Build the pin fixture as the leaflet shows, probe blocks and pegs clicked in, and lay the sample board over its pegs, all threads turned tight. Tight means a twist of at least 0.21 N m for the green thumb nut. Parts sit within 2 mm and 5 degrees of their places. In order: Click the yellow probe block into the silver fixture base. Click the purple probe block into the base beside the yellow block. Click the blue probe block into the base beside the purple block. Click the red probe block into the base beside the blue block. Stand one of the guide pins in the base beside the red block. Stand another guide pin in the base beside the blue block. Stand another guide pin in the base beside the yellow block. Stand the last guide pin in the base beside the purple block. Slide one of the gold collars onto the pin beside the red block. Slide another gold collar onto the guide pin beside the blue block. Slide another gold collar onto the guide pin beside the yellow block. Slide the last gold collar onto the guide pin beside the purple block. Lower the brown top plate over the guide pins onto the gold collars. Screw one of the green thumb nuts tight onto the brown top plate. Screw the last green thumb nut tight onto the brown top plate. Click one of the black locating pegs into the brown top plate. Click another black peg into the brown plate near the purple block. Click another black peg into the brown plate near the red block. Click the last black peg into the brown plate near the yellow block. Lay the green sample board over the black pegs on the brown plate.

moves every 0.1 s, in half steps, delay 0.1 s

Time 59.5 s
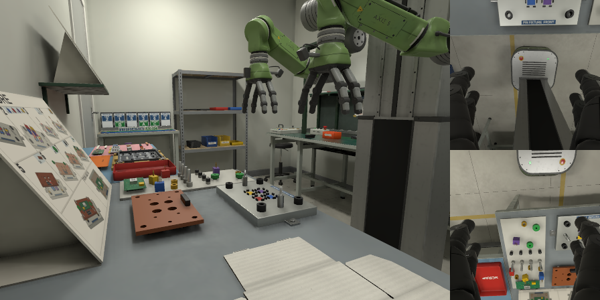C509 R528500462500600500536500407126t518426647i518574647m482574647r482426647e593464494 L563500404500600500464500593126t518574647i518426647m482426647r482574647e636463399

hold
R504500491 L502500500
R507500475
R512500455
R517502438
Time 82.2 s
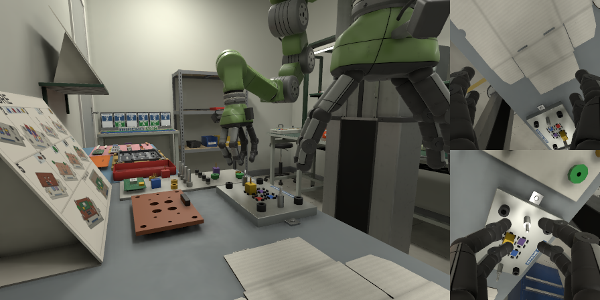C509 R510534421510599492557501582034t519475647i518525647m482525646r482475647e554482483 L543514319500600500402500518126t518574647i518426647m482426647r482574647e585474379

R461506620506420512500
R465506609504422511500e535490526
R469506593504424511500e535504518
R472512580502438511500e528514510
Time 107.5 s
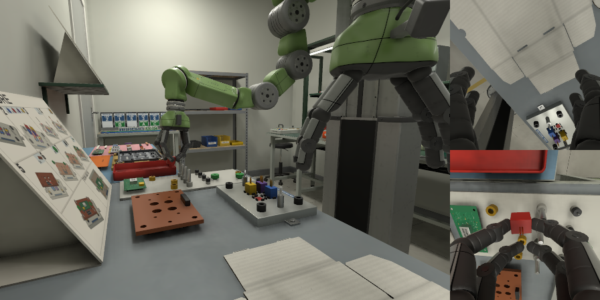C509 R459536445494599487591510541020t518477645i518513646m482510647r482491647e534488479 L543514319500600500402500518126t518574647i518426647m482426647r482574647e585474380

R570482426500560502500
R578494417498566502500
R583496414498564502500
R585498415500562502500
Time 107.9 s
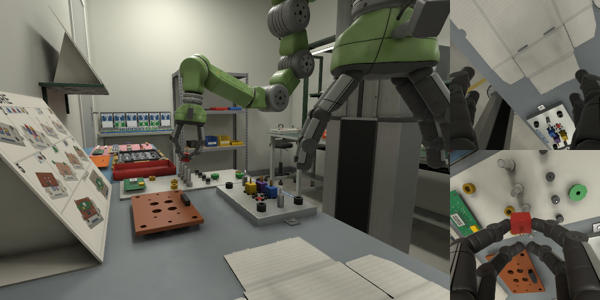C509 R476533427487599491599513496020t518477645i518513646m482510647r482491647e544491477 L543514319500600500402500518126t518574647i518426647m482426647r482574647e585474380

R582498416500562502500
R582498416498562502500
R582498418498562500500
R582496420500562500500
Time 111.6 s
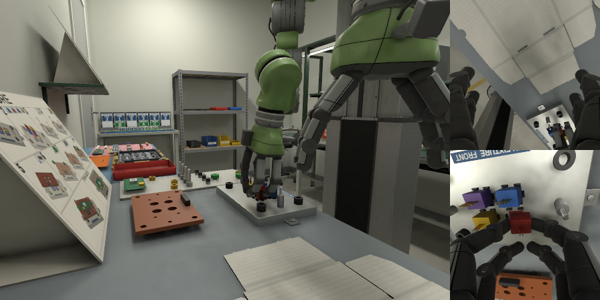C509 R518545385485598513531517406020t518477645i518513646m482510647r482491647e548491451 L543514319500600500402500518126t518574647i518426647m482426647r482574647e585474380

hold
hold
R502500500500502500500
R502500500500504500500
R502506502
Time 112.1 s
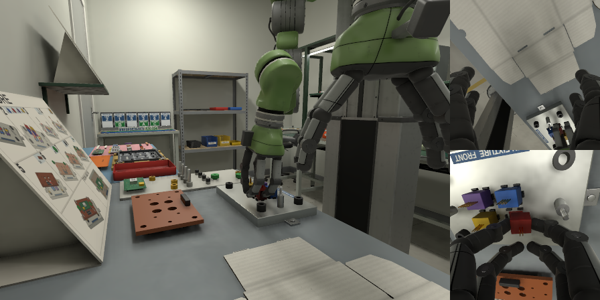C509 R518545385485598513530517406020t518477645i518513646m482510647r482491647e548491451 L543514319500600500402500518126t518574647i518426647m482426647r482574647e585474380

R502512502
hold
R501510504
hold
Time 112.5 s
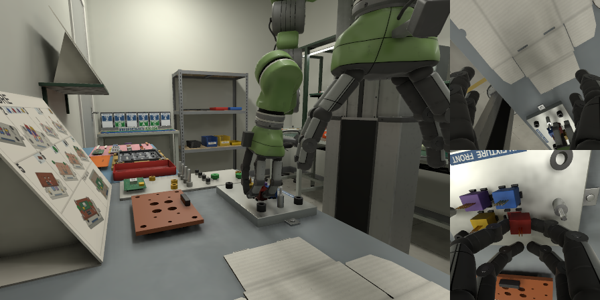C509 R518545385485598513530517406020t518477645i518513645m482510647r482491647e547491451 L543514319500600500402500518126t518574647i518426647m482426647r482574647e585474380

hold
hold
R501500506
R501492504
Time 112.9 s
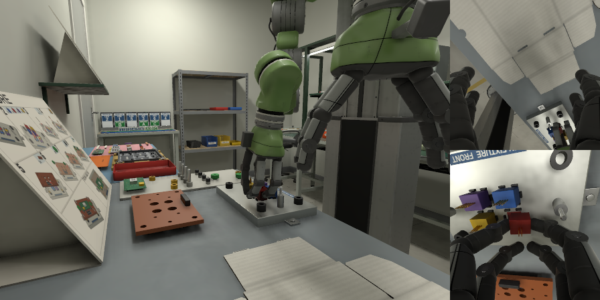C509 R518546385486598513530517406020t518477645i518512645m482510647r482491647e547491450 L543514319500600500402500518126t518574647i518426647m482426647r482574647e585474379

hold
R501496504
R501500504
hold
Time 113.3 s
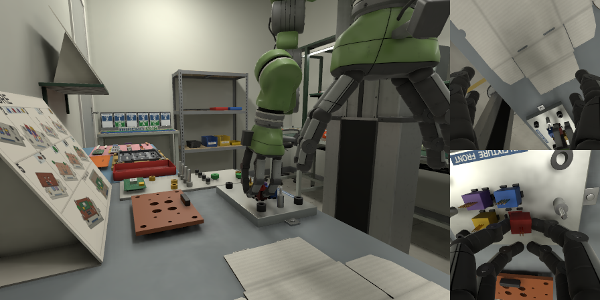C509 R518545385485598513530517406020t518477645i518513646m482510647r482491647e548491451 L543514319500600500402500518126t518574647i518426647m482426647r482574647e585474380

hold
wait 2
R501500504500502500500
R501502504500504500500
R499508504
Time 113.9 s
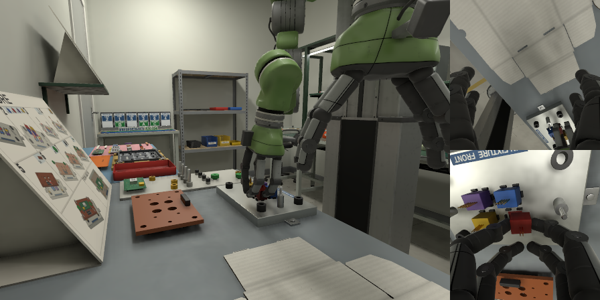C509 R518545385486598513529517406020t518477645i518513646m482510647r482491647e548491451 L543514319500600500402500518126t518574647i518426647m482426647r482574647e585474380

R500512502
hold
hold
hold
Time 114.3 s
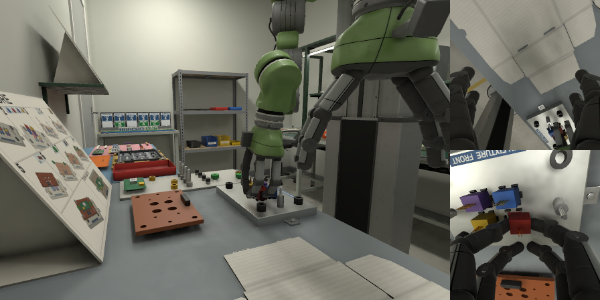C509 R518546385486598513528517405020t518477645i518512645m482510647r482491647e547491450 L543514319500600500402500518126t518574647i518426647m482426647r482574647e585474380

R501510504
R501510504
hold
hold
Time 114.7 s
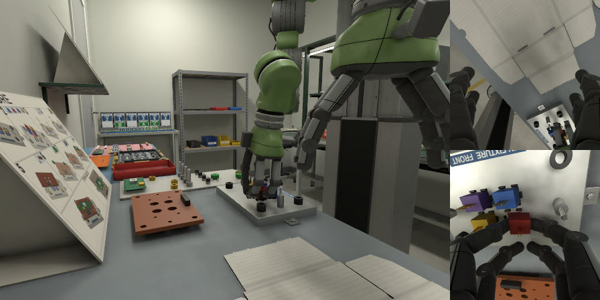C509 R518546385486598513528517405020t518476645i518512645m482510647r482491647e547491450 L543514319500600500402500518126t518574647i518426647m482426647r482574647e585474379

R501500504
R501492504
hold
hold
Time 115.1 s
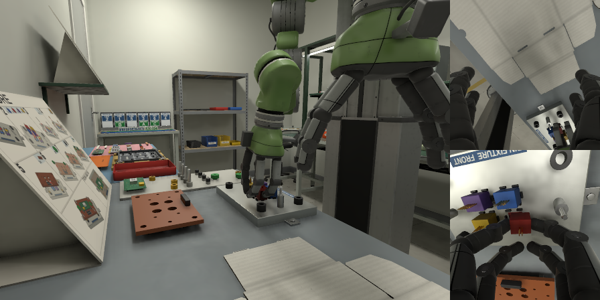C509 R518545385486598514528517406020t518477645i518513646m482510647r482491647e547491451 L543514319500600500402500518126t518574647i518426647m482426647r482574647e585474379

R501500504
hold
hold
hold
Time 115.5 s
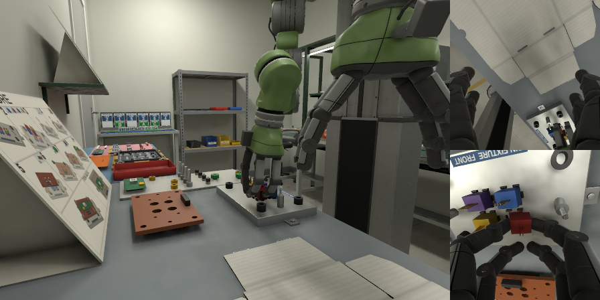C509 R518545385486598513528517406020t518477645i518513646m482510647r482491647e547491451 L543514319500600500402500518126t518574647i518426647m482426647r482574647e585474380

hold
hold
R502482502
R499466504
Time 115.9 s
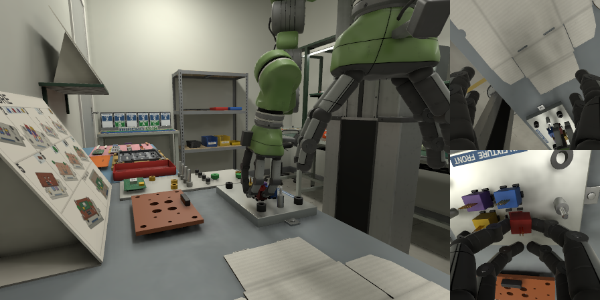C509 R518545385486598513528517406020t518477645i518513646m482510647r482491647e547491451 L543514319500600500402500518126t518574647i518426647m482426647r482574647e585474380

R489450512
R476446523500498500500
R465454535498480500500
R457470546498458500500
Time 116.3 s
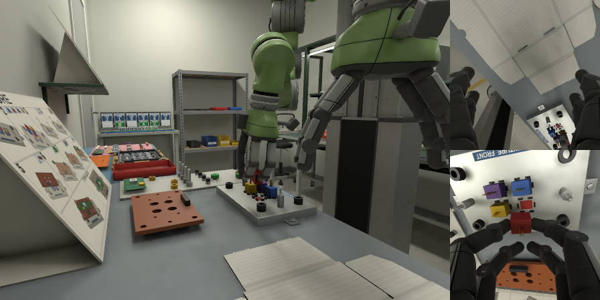C509 R515535388485598512530516406020t518477645i518513646m482510647r482491647e547489452 L543514319500600500402500518126t518574647i518426647m482426647r482574647e585474380

R446486560500442500500
R435494569500434500500
R427498578498432500500
R424498581498434500500
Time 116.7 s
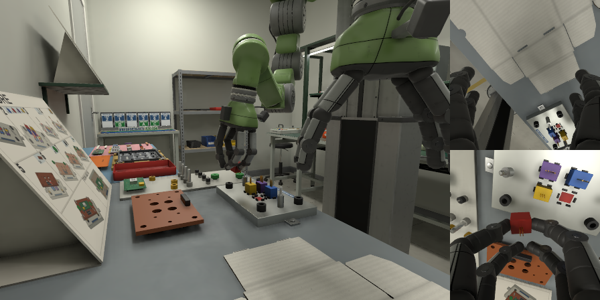C509 R503532400483598504566514426020t518477645i518513646m482510647r482491647e546491462 L543514319500600500402500518126t518574647i518426647m482426647r482574647e585474380

R422500583500434500500
R421500585500434498500
R421500587500434498500
R421498587500434500500
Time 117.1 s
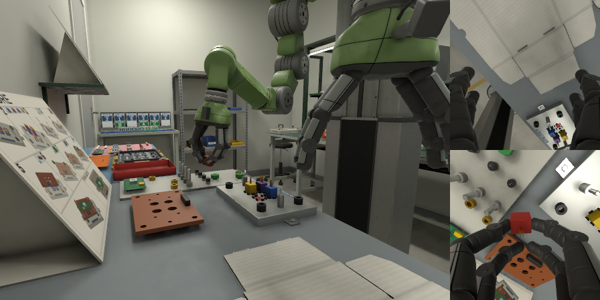C509 R486532417485599495592512464020t518477645i518513646m482510647r482491647e546492474 L543514319500600500402500518126t518574647i518426647m482426647r482574647e585474379

R421498589500434500500
R421498589500434500500
R423498585502432500500
R429500580502430500500
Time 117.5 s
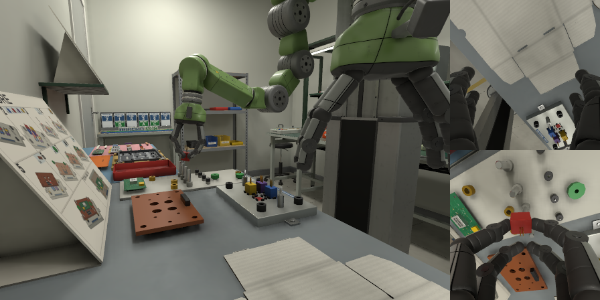C509 R470532434490599488599511510020t518477645i518513646m482510647r482491647e542491478 L543514319500600500402500518126t518574647i518426647m482426647r482574647e585474379

R440508568502444498500
R448518556502462500500
R465528537502480500500
R479534522
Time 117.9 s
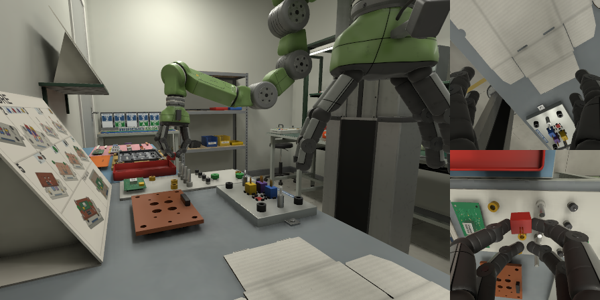C509 R457535447496599486589510544020t518477645i518513646m482510647r482491647e533488479 L542514319500600500402500518126t518574647i518426647m482426647r482574647e585474380

R492536508
R499532504
R502530502
R502530500
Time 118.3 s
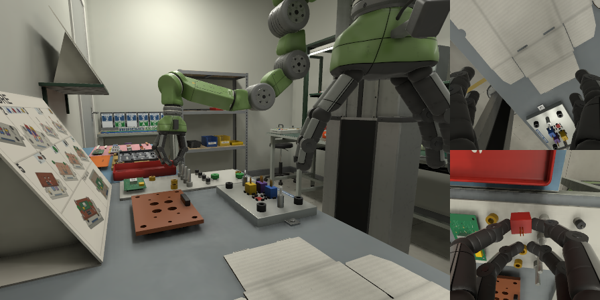C509 R455542449497599487589509545020t518477645i518513646m482510647r482491647e531489480 L543514319500600500402500518126t518574647i518426647m482426647r482574647e585474380

R502530500500500502500
R502526500
R502516500
hold
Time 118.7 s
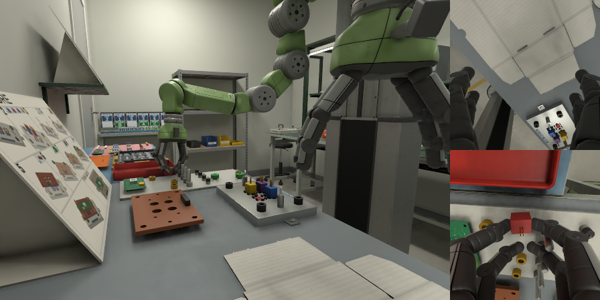C509 R455548449496599487589510545020t518477645i518513646m482510647r482491647e532491480 L543514319500600500402500518126t518574647i518426647m482426647r482574647e585474380

hold
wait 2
R502504502t500499501i500485494
R502508502
R502508500i500486494
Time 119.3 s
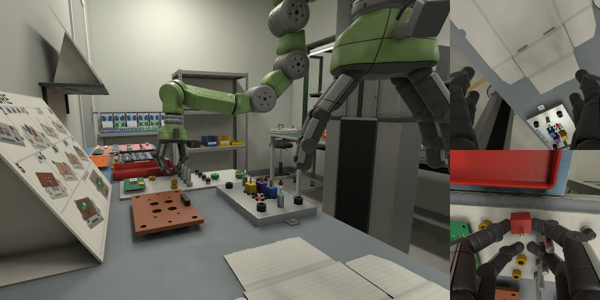C509 R455549449496599487589510545021t518476645i518513646m482510647r482491647e532491480 L543514319500600500402500518126t518574647i518426647m482426647r482574647e585474380

R502502500i500491496
hold
hold
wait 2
Rt500493501i500502500
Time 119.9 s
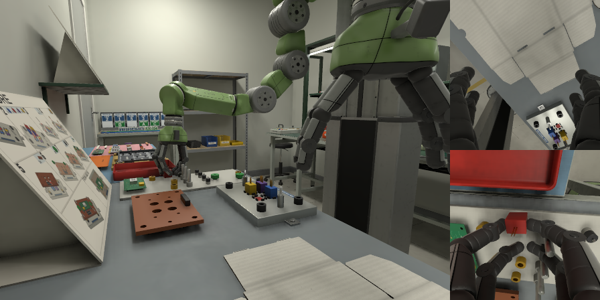C509 R455550449496599487589510545022t518471647i518508644m482510647r482491647e532491480 L543514319500600500402500518126t518574647i518426647m482426647r482574647e585474380

hold
Rt500493501
Rt500495500
Ri500499500
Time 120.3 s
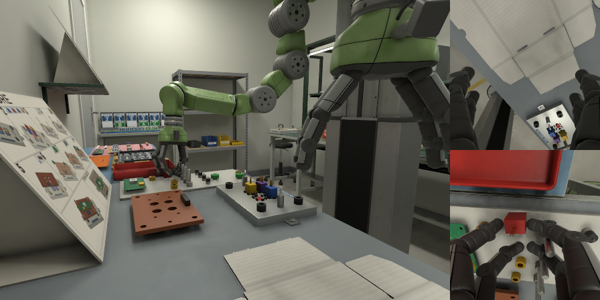C509 R455550449496599487589510545030t518464648i518510644m482510647r482491647e532491480 L543514319500600500402500518126t518574647i518426647m482426647r482574647e585474380

Rt500497499i500498500
Rt500497499
Rt500497499i500498500
hold
Rt500498500
Rt500499500i500499501
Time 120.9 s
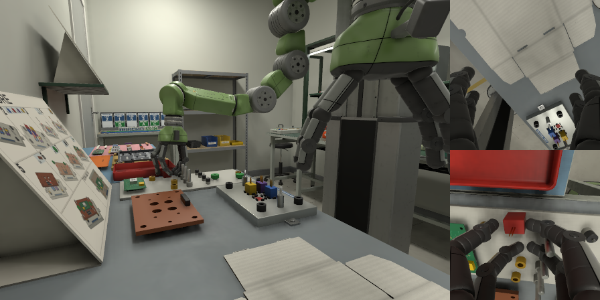C509 R455550449496599486589510545034t518458647i518508645m482510647r482491647e532491480 L543514319500600500402500518126t518574647i518426647m482426647r482574647e585474380

hold
Ri500500501
R502488502i500501501
R502468502i500502501
R502454500
R502452500
